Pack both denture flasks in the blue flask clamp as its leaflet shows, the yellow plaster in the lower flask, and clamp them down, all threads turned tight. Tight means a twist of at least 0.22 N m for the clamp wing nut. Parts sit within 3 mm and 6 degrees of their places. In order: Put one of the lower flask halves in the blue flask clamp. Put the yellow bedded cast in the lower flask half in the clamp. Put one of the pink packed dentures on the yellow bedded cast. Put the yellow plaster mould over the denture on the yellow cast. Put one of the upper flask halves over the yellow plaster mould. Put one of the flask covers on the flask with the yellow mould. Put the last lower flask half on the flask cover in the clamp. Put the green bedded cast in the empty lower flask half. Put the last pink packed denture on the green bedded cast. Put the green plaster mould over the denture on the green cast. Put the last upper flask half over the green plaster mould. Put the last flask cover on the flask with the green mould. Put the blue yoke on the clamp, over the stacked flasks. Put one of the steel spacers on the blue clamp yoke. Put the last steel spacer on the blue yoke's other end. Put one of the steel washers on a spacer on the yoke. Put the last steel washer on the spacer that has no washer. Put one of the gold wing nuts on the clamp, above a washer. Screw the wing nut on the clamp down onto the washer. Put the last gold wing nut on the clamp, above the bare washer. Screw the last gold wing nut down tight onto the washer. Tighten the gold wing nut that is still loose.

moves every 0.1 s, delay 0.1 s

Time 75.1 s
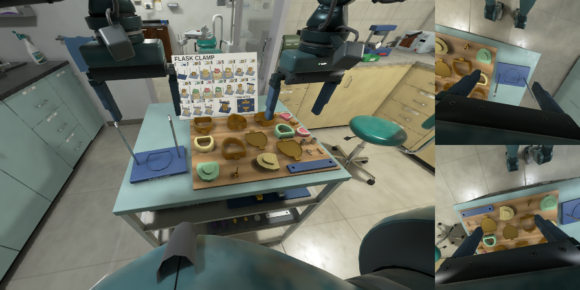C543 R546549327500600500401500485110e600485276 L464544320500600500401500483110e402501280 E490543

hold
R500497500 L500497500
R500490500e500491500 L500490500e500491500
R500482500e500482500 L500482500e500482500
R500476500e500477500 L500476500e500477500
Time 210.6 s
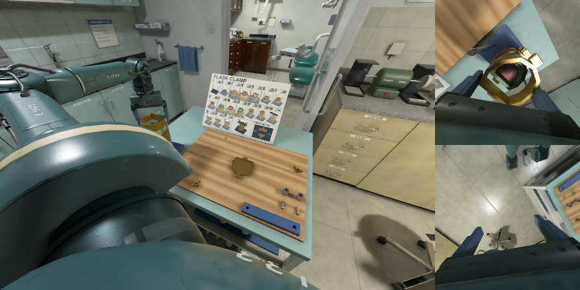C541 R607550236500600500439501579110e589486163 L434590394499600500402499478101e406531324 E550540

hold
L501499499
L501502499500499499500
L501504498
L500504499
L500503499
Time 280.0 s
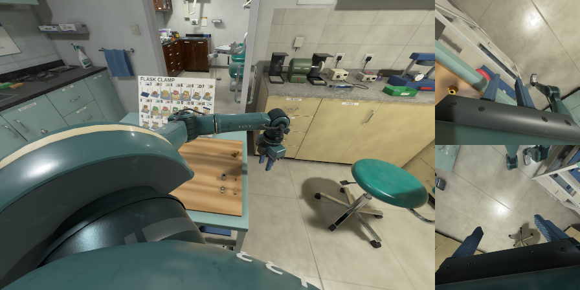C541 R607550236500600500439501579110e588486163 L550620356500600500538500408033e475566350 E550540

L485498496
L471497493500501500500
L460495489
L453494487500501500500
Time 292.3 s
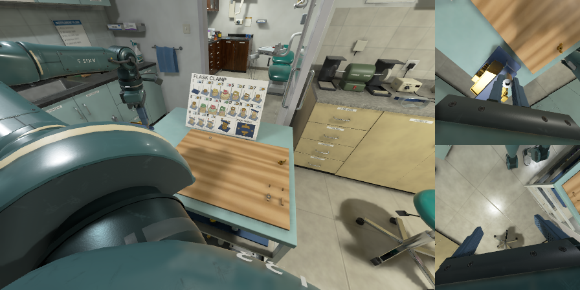C541 R607550236500600500439500579110e588486163 L432580379500600500525500403019e402516311 E550540

L500506500
L500505500
L500505500
L500506500
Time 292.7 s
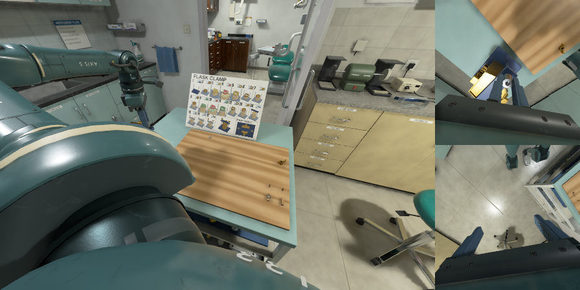C541 R607550236500600500439500579110e588486163 L432582379500600500525500403019e402516311 E550540

L500506500
L500504500
L500502500
hold
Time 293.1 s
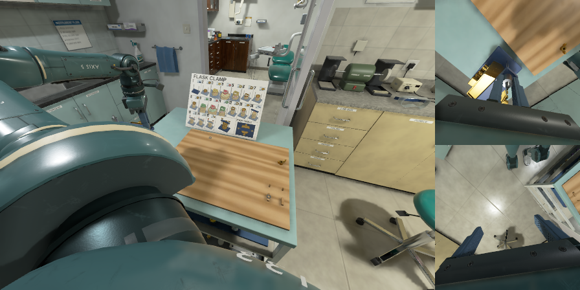C541 R607550236500600500439500579110e588486164 L432584379500600500525500403019e402516312 E550540

hold
L500500500
hold
hold
hold
L500500500500500500511
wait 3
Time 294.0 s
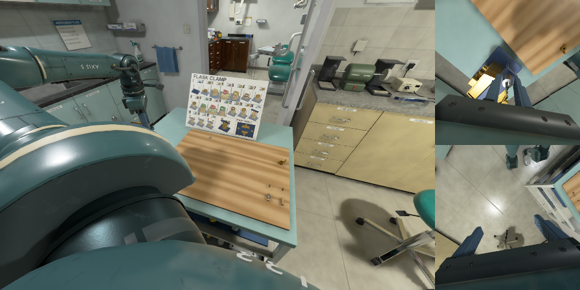C541 R607550236500600500439500579110e588486163 L432584379500600500525500403030e402516311 E550540

hold
hold
L500492500
L502482499
L508468496500498500500
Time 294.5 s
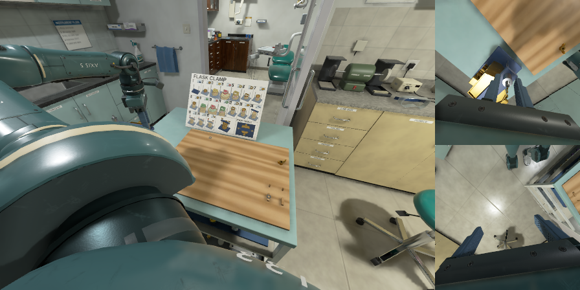C541 R607550236500600500439501579110e588486163 L432581379501600500525500403030e402515311 E550540

L517462492500496500500
L533477484500492500500
L548499478499488500500
L555513475499487500500
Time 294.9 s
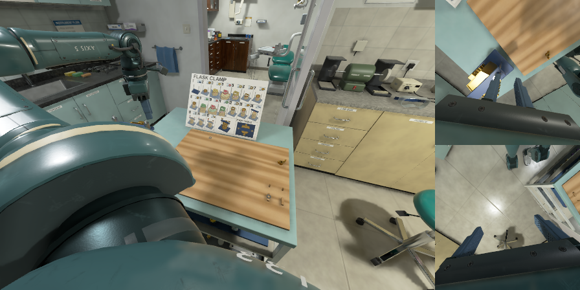C541 R607550236500600500439501579110e588486164 L442571374500600500533500406030e403512310 E550540

L556518475500487500500e507504516
L555520475500487500500
L555520474500487499500
L555521475499487499500
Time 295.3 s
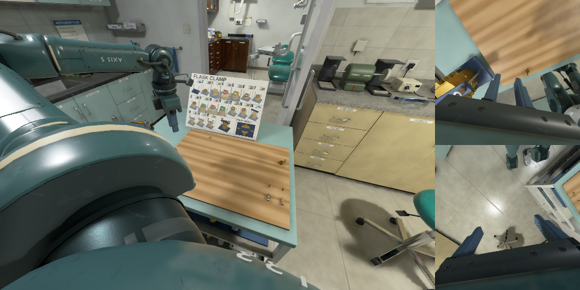C541 R607550236500600500439501579110e588486164 L469579362500600501553501415030e408514319 E550540

L555521475499487499500
L554521475500487500500
L554521474500487500500
L553520475500487499500
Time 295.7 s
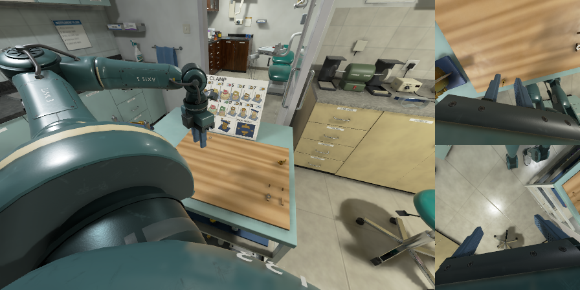C541 R607550236500600500439501579110e588486164 L492588350499600500568501426030e418530336 E550540

L552520476500487499500e547582534
L553520477499487500500e558576526
L555520476499487500500e563556519
L556520474500487500500e561530516
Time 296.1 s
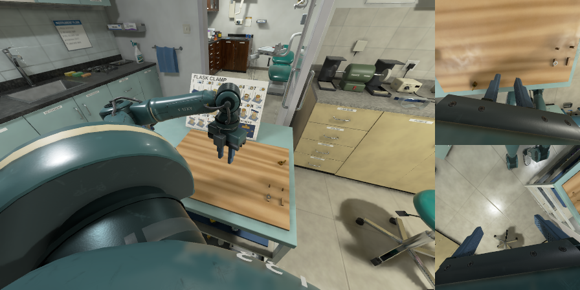C541 R607550236500600500439501579110e588486163 L514597340500600499580500441030e442561347 E550540

L555520474500487500500e559515512
L555520475500487500500e558510508
L553521475500488499500e556514501
L546521479500489499500
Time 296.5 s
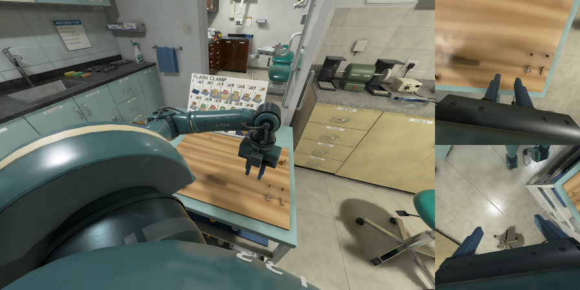C541 R607550236500600500439501579110e588486163 L537605329499600500590501456030e467567350 E550540

L535521483500491499500
L520517490500495499500
L507512496
L501506500
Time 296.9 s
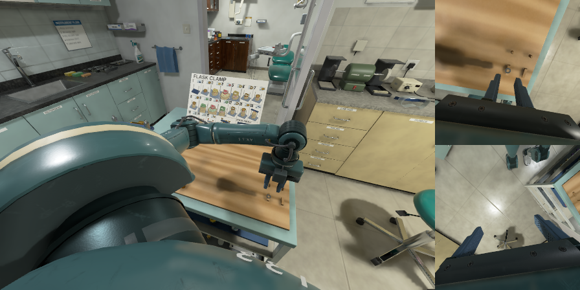C541 R607550236500600500439501579110e588486164 L547612324500600500593500464030e477571348 E550540

hold
hold
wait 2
L500502500500500500496
L500505500
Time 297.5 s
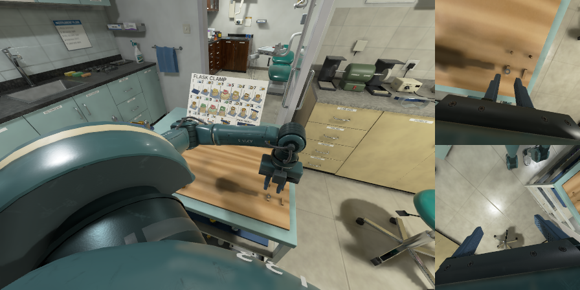C541 R607550236500600500439500579110e588486163 L547613324500600500593500464030e477572347 E550540

L500509500
L500513500
L500515500
L500516500
